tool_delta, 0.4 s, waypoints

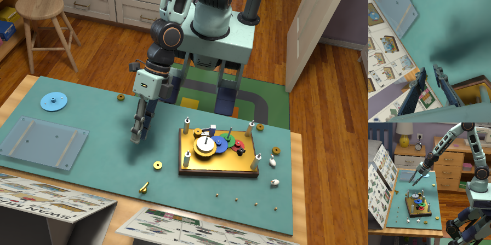R -65 667 472, -21 85 -47, 44 52 73, 25. Base. Camera 772, 7 79 61, 100 -9 0

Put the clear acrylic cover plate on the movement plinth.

R544469539531534535500 B500501500
